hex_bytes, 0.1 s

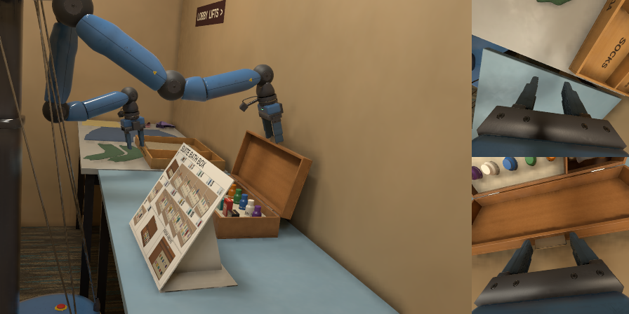R 166 243 1611, 31 94 11, -33 0 94, 74. L -402 408 1992, 17 98 11, 81 -21 55, 48. Base. Camera 1344, 2 20 98, 99 -11 0

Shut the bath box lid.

80180080980080080035A8008008008008008007D7800800800
